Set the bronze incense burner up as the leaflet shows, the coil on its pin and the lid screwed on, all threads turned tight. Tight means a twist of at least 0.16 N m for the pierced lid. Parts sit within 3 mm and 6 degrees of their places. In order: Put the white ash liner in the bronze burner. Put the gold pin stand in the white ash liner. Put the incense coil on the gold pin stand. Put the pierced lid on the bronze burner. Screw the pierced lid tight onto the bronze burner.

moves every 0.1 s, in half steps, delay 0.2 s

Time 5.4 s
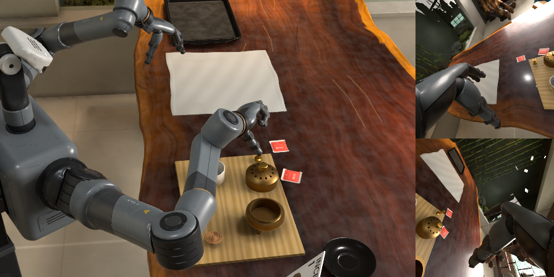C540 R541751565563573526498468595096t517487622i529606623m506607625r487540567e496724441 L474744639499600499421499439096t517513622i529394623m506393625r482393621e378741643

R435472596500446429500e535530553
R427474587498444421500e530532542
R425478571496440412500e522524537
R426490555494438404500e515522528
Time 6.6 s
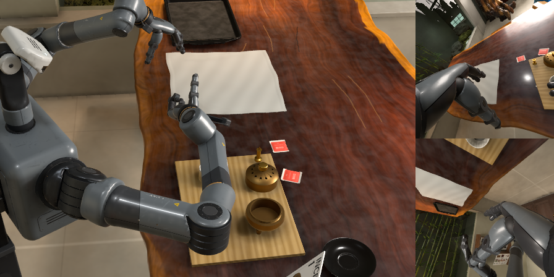C540 R489750601488473595465591522096t517487622i529606623m506607625r487540567e508738462 L474743639499600499421499439096t517513622i529394623m506393625r482393621e378741643

R465570495497438387500e509508539
R488574493493442394500e507510538
R507570493490444399500e506508539
R524570492487448407500e504506538
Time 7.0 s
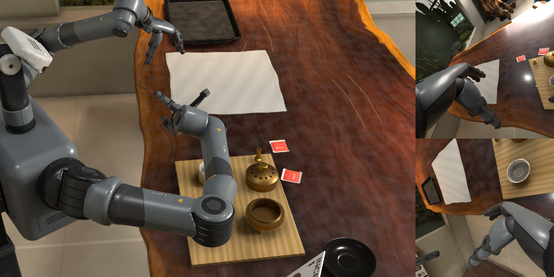C540 R476769599431517570546585525096t517487622i529606623m506607625r487540567e511742472 L474744639499600499421499439096t517513622i529394623m506393625r482393621e378741643

R540562492483454414500e504506535
R550552491482460420500e502506534
R557542491480464426500e502504532
R562532491479470432500e501506529
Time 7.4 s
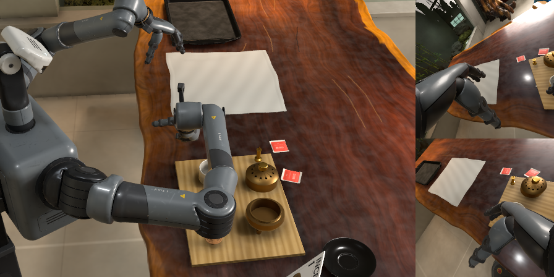C540 R484785596440569539579545542096t517487622i529606623m506607625r487540567e511744479 L474744639499600499421499439096t517513622i529394623m506393625r482393621e378741643

R559522492478476441500e501504524
R556514493478480448500e500502526
R552508492480484457500e500504519
R546504494483486463500e499502516
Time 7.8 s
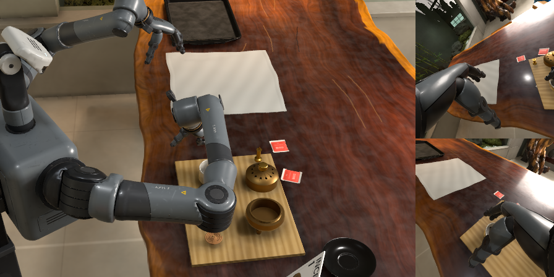C540 R499791593472595516583515555096t517487622i529606623m506607625r487540567e511745484 L474744639499600499421499439096t517513622i529394623m506393625r482393621e378741643

R539500494484490469500e499500516
R529498495487494475500e500502512
R521498497489496484500e500504507
R514500497492498490500
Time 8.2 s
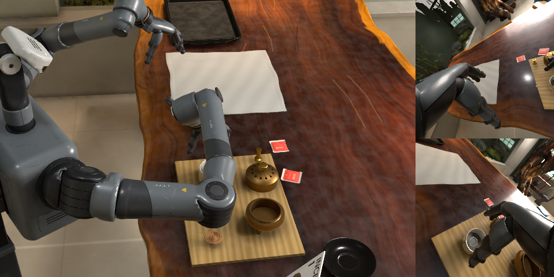C540 R509792592495600503580502560096t517487622i529606623m506607625r487540567e511746487 L474744639499600499421499439096t517513622i529394623m506393625r482393621e378741643

hold
R501500498501500498500
hold
hold
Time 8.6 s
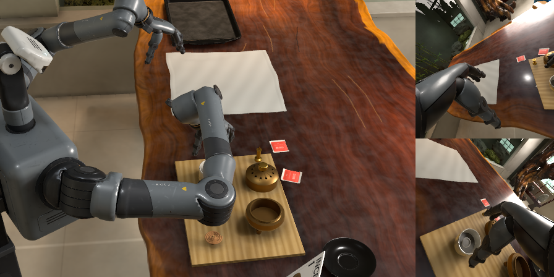C540 R511791591500600500579500561096t517487622i529606623m506607625r487540567e511746488 L474744639499600499421499439096t517513622i529394623m506393625r482393621e378741643

R501522498t500505501i500496501m500495500
R502548497500498500500
R504568498t500507502i500496501m500495500
R504574498500500500500t500506501i499494500m500495500
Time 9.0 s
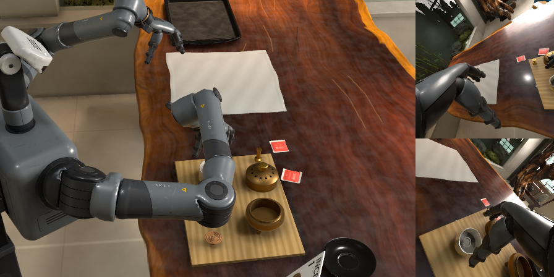C540 R511797591500600500579500562096t517490622i529602624m506603625r487540567e511748487 L474744639499600499421499439096t517513622i529394623m506393625r482393621e378741643

R501568498m500495500
R498554499t500502500i500495500m500495500
R498538499i500495500m500495500
R501522498i499495500m500495500
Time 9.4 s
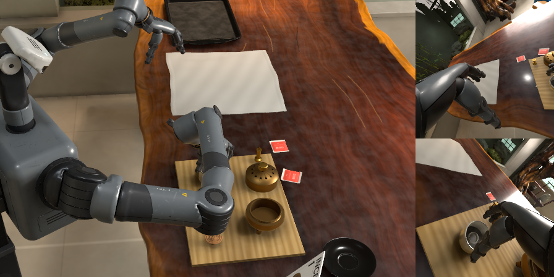C540 R512811590500600500579500562085t517495623i528596625m506597625r487540567e510753487 L474744639499600499421499439096t517513622i529394623m506393625r482393621e378741643

R501510498t500495499i500499500m500495500
Ri500501500m500495500
Ri500502500m500495500
Rt500505501i500497500m500499500r500500499
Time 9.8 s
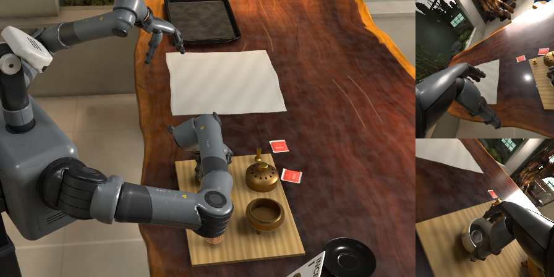C540 R512814590500600500579500562083t517493624i528593625m506593624r487540567e510754487 L474744639499600499421499439096t517513622i529394623m506393625r482393621e378741643

Rt500510502i500495500m500498500r500500497
Rt500514503i499493501m500497500
Rt500514502i500494501m500495500r500500497
Rt500512501i500494501m500494500r500500497
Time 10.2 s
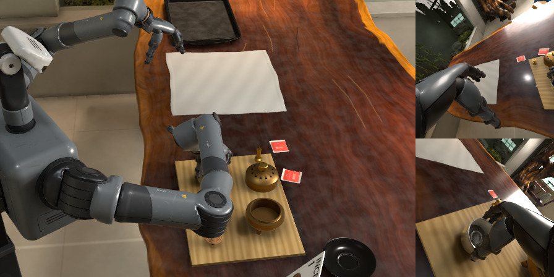C540 R512814590500600500579500562077t517497624i528590625m506590625r487540565e510754487 L474744639499600499421499439096t517513622i529394623m506393625r482393621e378741643

R500496500i500494500r500500497
R500478500r500500497
R501452498r500500497
R509432489e505476489
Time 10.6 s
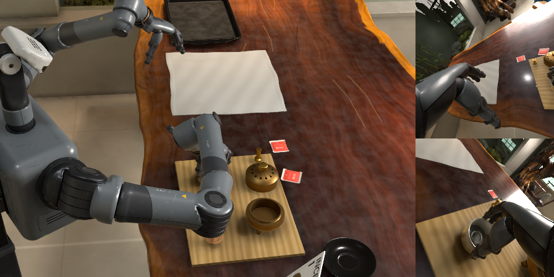C540 R512814590500600500579500562074t517499625i527590625m506590625r487540562e510754487 L474744639499600499421499439096t517513622i529394623m506393625r482393621e378741643

R520424475500504500500r500501497
R538446451500508500500
R553472430500510500500
R561488420499510502500t501511501r500501499
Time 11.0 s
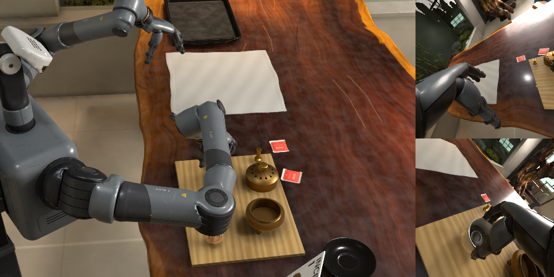C540 R517799585500600500580499559074t517499624i527590625m506590625r487541558e511747481 L474744639499600499421499439096t517513622i529394623m506393625r482393621e378741643

R564490420500510500500
R563490422500510500500
R560490422499510502500
R561490420500512500500
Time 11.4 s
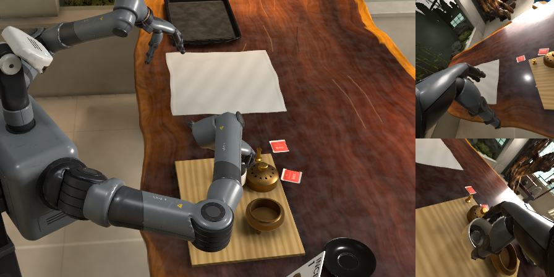C540 R531796567500600500585500553074t517499624i527590625m506590625r487542557e509742464 L474744639499600499421499439096t517513622i529394623m506393625r482393621e378741643

R561490420498512499500
R558490426498510499500
R554492432500508500500
R538504451500506500500
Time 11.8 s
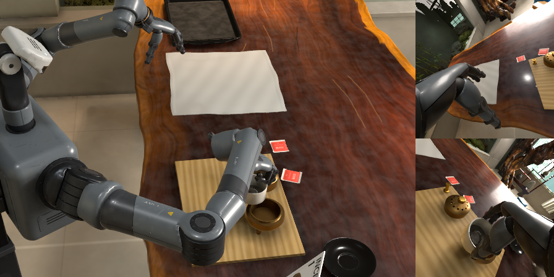C540 R544794550500600500589500546074t517499624i527590625m506590625r487542557e504736452 L474744639499600499421499439096t517513622i529394623m506393625r482393621e378741643

R521512473500504500500
R509510489
hold
hold
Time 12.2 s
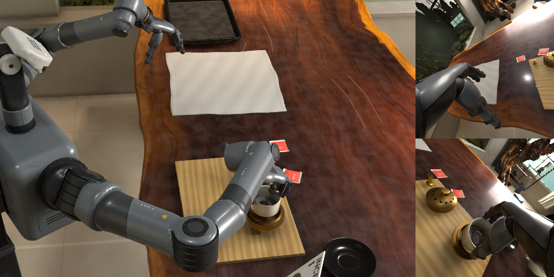C540 R550796543500600500590500543074t517499624i527590625m506590625r487542557e502735448 L474744639499600499421499439096t517513622i529394623m506393625r482393621e378741643

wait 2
R500500500
R501506503
R503514507
R503520507
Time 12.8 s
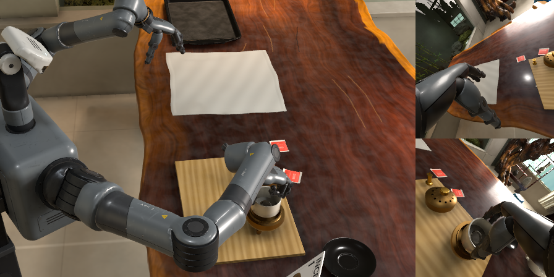C540 R550796543500600500590500543074t517499624i527590625m506590625r487542557e502735448 L474744639499600499421499439096t517513622i529394623m506393625r482393621e378741643

R502522504
R499524502
R498526499
R500528500
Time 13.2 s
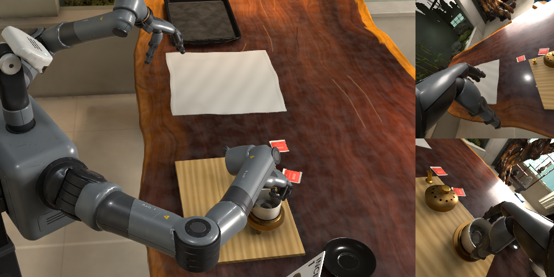C540 R551801544500600500590500543074t517499624i527590625m506590625r487542557e503737449 L474744639499600499421499439096t517513622i529394623m506393625r482393621e378741643

R500526500
R500518500
R500508500
R498500499
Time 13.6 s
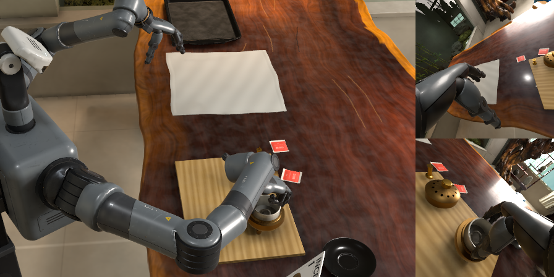C540 R551807544500600500590500543074t517499624i527590625m506590625r487542557e503740450 L474744639499600499421499439096t517513622i529394623m506393625r482393621e378741643

hold
hold
Rt501505501i500497500m500497500
Rt500499500i500499500m500499500
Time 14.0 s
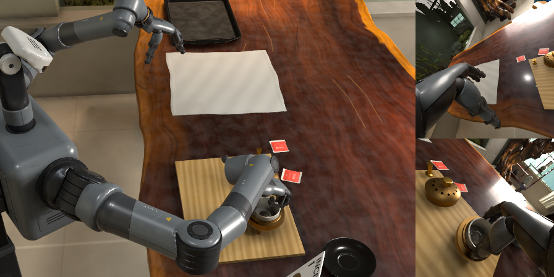C540 R551807544500600500590500543075t517499624i527590625m506590625r487542557e503740450 L474744639499600499421499439096t517513622i529394623m506393625r482393621e378741643

Ri500501500m500501500
Rt500499500i500502500m500502500
Rt500499500i500503500m500503500
R500500500t500498500i500503500m500503500
Rt500497500i500504500m500504500
Ri501506500m500507500r500499503
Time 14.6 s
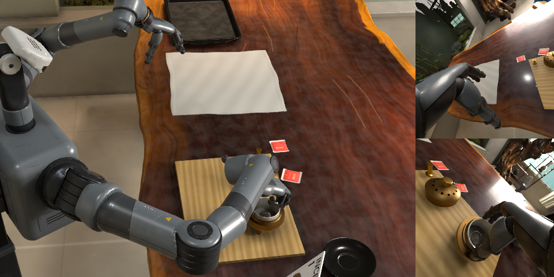C540 R551807544500600500590500543080t517496624i528592625m506592625r487542557e503740450 L474744639499600499421499439096t517513622i529394623m506393625r482393621e378741643

Rr500499505
Rt500501500i500503500r500499505
Ri500501500r500499506
Rr500499505
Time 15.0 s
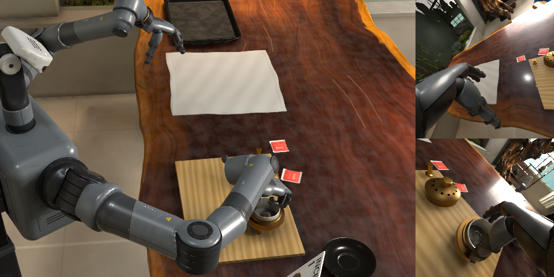C540 R551807544500600500590500543089t517493624i528599625m506599625r487541560e503740450 L474744639499600499421499439096t517513622i529394623m506393625r482393621e378741643

Rt500499500
Rr500500502
hold
R500488500t500506500i500495500m500495500
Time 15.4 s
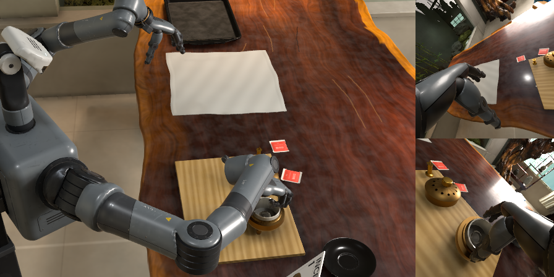C540 R551807544500600500590500543089t517494624i528599625m506600625r487540566e503740450 L474744639499600499421499439096t517513622i529394623m506393625r482393621e378741643

R499466502t500511500i499489500m500490500
R500460523500498500500t500510500i499489500m500489500
R499476558501494498500t500509500i499490500m500489500
R500494587501492498500t500510500i499489500m500488500
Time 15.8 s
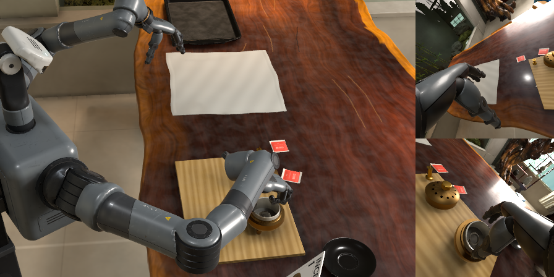C540 R551802546500600500590500543071t517503624i527590625m506591625r487540567e503738451 L474743639499600499421499439096t517513622i529394623m506393625r482393621e378741643

R501502597501492498500t500509500i499490500m500489500
R499504600502490497500t500508500i500496500m500495500
R497504599503490495500t500498499m500498499
R498504598502492497500t500503499i500496499m500496499r500500499
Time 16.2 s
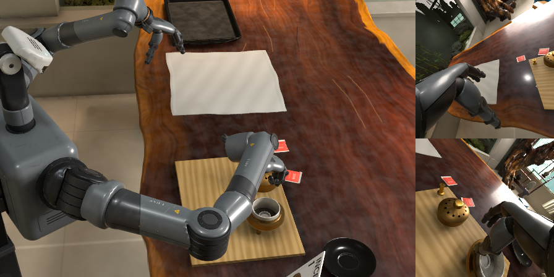C540 R551801564501600501588499548050t517512624i526579625m506579625r487540567e508744462 L474744639499600499421499439096t517513622i529394623m506393625r482393621e378741643

R500504599502492497500i500498500m500499500r500501500
R500504599503490495500i500498500m500498500r500501500
R500506599503490495500t500508500i500496500m500497500r500500498
R499504596502490497500t500501500i500501500m500501500r500499500
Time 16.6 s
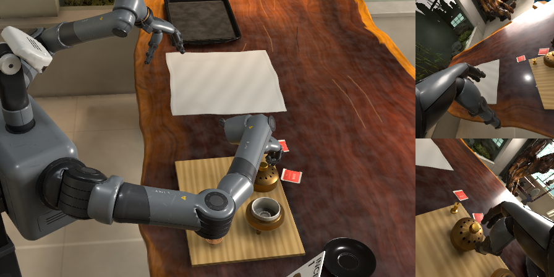C540 R550802586503600503584496554045t517515623i526577625m506576624r487541566e511748481 L474744639499600499421499439096t517513622i529394623m506393625r482393621e378741643

R498502591502492497500i500501500
R498504574503494495500
R499504554502496497500
R501502532501496498500
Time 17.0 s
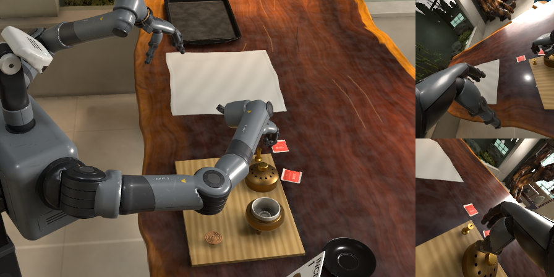C540 R550803608505600504579493560043t517517623i526576625m506577624r487540566e508750504 L474744639499600499421499439096t517513622i529394623m506393625r482393621e378741643

hold
hold
hold
hold
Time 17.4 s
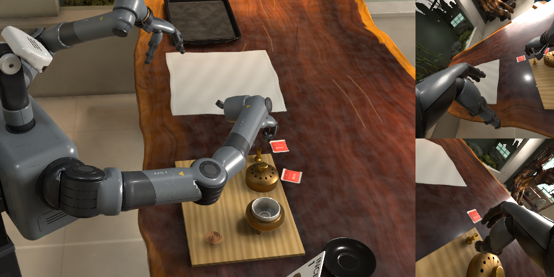C540 R550804612506600504578493562044t517517623i526576625m506577624r487540566e507750509 L474744639499600499421499439096t517513622i529394623m506393625r482393621e378741643

R502512501t500505500i500495500m500495500
R503526502
R502534501i499495500m500495500
R502536501t500504500i499495500m500495500
